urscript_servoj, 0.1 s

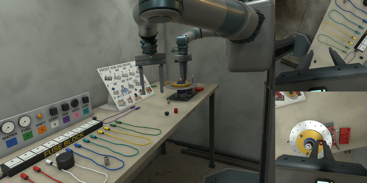R joints 97 59 -106 140 -96 81 114, 405 -265 127, 0 0 -100, -53 -85 0, 18. L joints 113 64 -114 135 -85 81 3, 428 312 185, 0 0 -100, 91 42 0, 70. Torso joints 709. Base. Camera 130 1095 394, 42 -88 -24, -91 -41 -9
servoj([1.6860, 1.0224, -1.8482, 2.4445, -1.6744, 1.4093, 1.9839]) # right
rq_move(219) # right
servoj([1.9708, 1.1143, -1.9898, 2.3575, -1.4875, 1.4064, 0.0577]) # left
rq_move(116) # left
set_torso([0.709])
set_base([0.000, 0.000, 0.0000])

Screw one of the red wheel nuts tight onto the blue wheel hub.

servoj([1.6652, 1.0223, -1.8304, 2.4447, -1.6805, 1.4187, 2.5746]) # right
rq_move(255) # right
servoj([1.9677, 1.1143, -1.9916, 2.3584, -1.4921, 1.4040, 0.0589]) # left
set_torso([0.711])
set_base([0.000, 0.000, -0.0002])
